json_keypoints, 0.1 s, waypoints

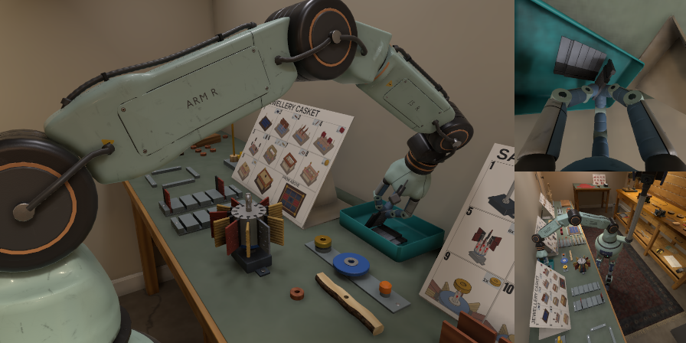R 465 -478 66, 41 24 -88, 77 43 48, 0, tips 0 -11 146, 5 4 146, -5 3 145. Base. Camera -334 -258 455, 93 9 -34, 9 -100 -3
{"arm": {"points": [415.0, -507.3, 171.2, 456.9, -482.6, 61.0, 472.2, -474.0, 70.6], "thumb": [0.0, -10.9, 145.8], "index": [5.5, 3.5, 145.8], "middle": [-5.0, 3.2, 145.1]}, "base": [0.0, 0.0, 0.000]}

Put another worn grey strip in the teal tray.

{"arm": {"points": [418.8, -503.9, 164.2, 454.5, -484.0, 49.8, 483.2, -467.5, 67.8], "thumb": [0.0, 8.3, 134.4], "index": [-18.6, -10.6, 125.8], "middle": [18.1, -10.8, 125.9]}, "base": [0.3, -0.2, 0.000]}
